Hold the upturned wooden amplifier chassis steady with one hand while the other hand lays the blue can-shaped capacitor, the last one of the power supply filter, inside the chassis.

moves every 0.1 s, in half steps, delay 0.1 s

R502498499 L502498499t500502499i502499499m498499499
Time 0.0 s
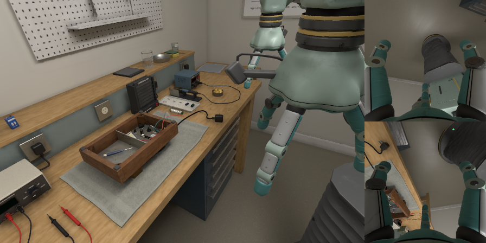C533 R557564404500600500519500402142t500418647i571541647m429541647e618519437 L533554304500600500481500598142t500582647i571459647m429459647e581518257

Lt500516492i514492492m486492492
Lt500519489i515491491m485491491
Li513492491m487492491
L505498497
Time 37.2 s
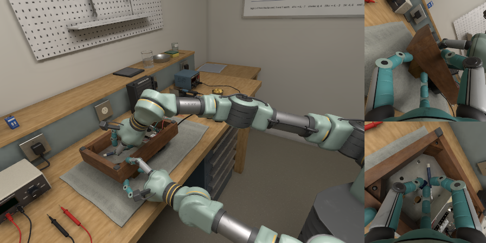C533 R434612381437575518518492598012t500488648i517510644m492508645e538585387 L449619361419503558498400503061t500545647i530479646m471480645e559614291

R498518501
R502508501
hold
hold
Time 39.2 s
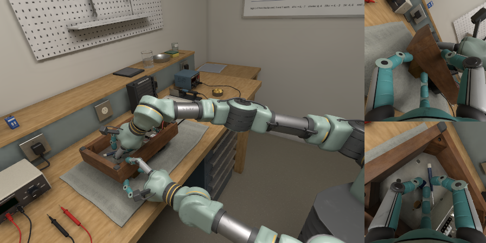C533 R432615382436575518518492598018t500485648i519511644m490509645e538587386 L449619361419503558498400503061t500545647i530480646m471480645e559614291

R540414490t500496499i499500502m496500501
R557400488t500499499i498499502m496500501
R572394486i496498501m497500501e521450537
R582404489e526454550
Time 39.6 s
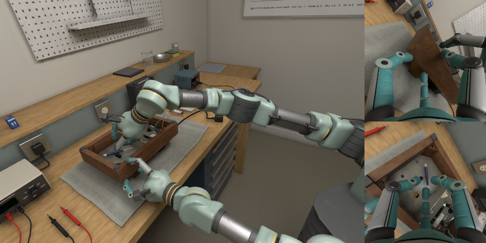C533 R438602381436575518518492598022t500481647i518511646m486510646e540580388 L449619361419503558498400503061t500545647i530480646m471480645e559614291

R582420489i498499500e526464550
R562448494
R538472496m499500500
hold
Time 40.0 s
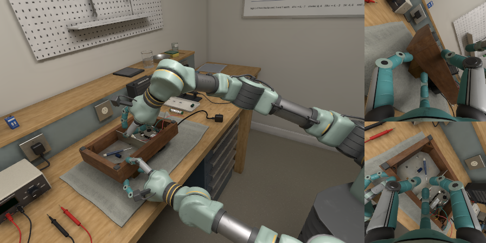C533 R449591379436575518518492598021t500481647i516509646m485510646e545573397 L449618361419503558498400503061t500545647i530480646m471480645e559614291

hold
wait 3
R502496499
R501494498
hold
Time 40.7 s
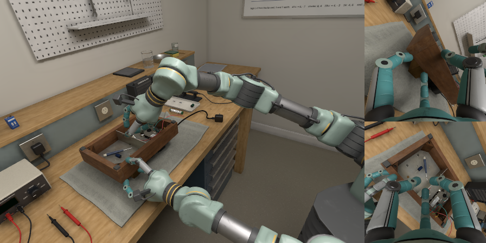C533 R450590379436575518518492598021t500481647i516509646m484510646e545573399 L449619361419503558498400503061t500545647i530480646m471480645e559614291

hold
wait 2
Rt500491500i508504500m492504500 Lt500494499i498504499m501504499
Rt500488500i510506500m490506500 Lt500499500i499500500m501500500
Rt500490500m491505500 Lt500501500i501499500m499499500
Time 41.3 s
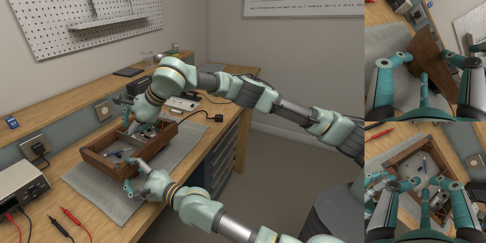C533 R449590379436575518518492598024t500480647i517510646m483510646e545573398 L449619361419503558498400503062t500545647i530479646m471480645e559614291

Lt500503500i503499500m497499500
Lt500504500i504499500m496499500
Lt500508500i512495501m488495501
Lt500508500i515494501m482493501
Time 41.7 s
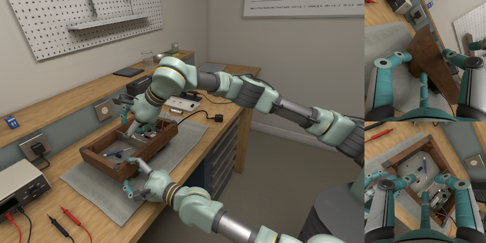C533 R449590379436575518518492598044t500470647i526515646m474515646e545573398 L449619361419503558498400502067t500548647i532478646m469478645e559614291

Lt500504500i512496501m487495501
Lm493498500
hold
hold
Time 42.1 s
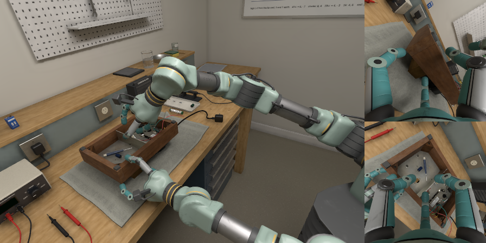C533 R449590379436575518518492598044t500470647i526515646m474515646e545573398 L449618361419503558498400502092t500555647i545473647m454472646e559614291

hold
R507496498 L518502503499502498500
R511492497 L525502498
R517490498 L526496486e498558462
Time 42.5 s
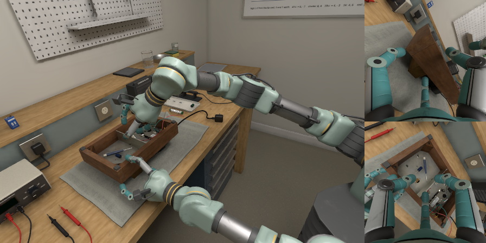C533 R450590379436575518518492598044t500470647i526515646m474515646e545573398 L450619361419503559498400503092t500554647i546473647m453473646e559614291

R519486497 L526490474e497562456
R525484498 L531484463500500500500
R532480498 L547482457497504497500
R538478498 L560478446495508495500
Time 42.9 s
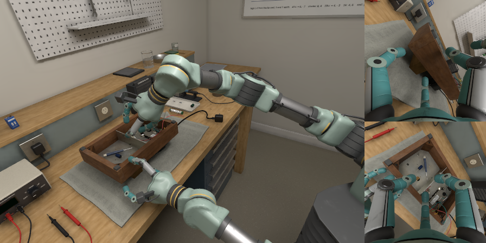C533 R452588378436575518518492598044t500470647i526515646m474515646e546572400 L453618358420505559497400503092t500554647i546473647m453473646e558623284

R540476496 L571472434494512492500
R540476496 L574468431494514492500
R538478498 L571470434494514492500
R532482498 L558474447494512492500
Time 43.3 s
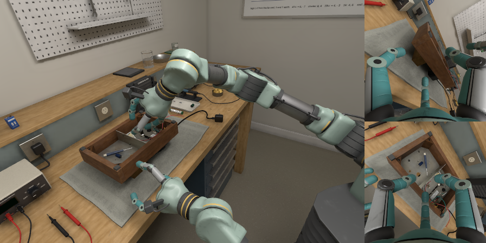C533 R458585378436575518518492598044t500470647i526515646m474515646e549570403 L463615348423510563493400507092t500554647i546473647m453473646e557630267

L537482469
L521490485
hold
hold
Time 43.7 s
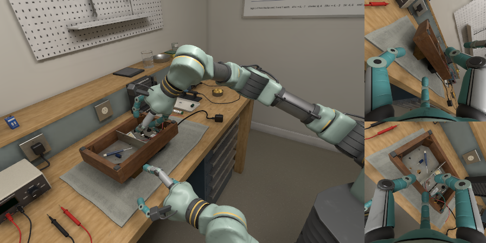C533 R461584378436575518518492598044t500470647i526515646m474515646e550568406 L468613343426513566490401509092t500554647i546473647m453473646e557629256

hold
hold
hold
hold
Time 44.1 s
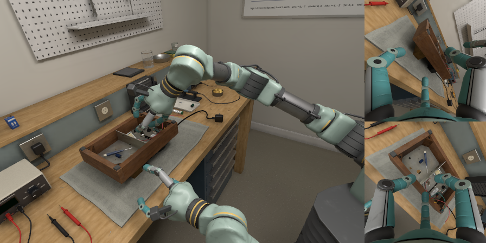C533 R461584378436575518518492598044t500470647i526515646m474515646e550568405 L468613343426513566490401509092t500554647i546473647m453473646e557629255

L502496499
hold
hold
L504496499
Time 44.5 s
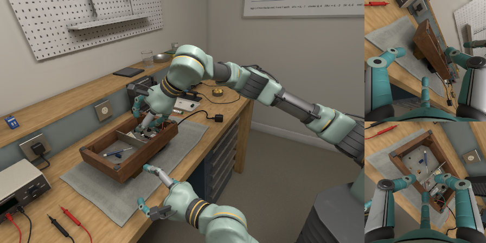C533 R461584378436575518518492598044t500470647i526515646m474515646e550568405 L468613343426513566490401509092t500554647i546473647m453473646e557628255

done
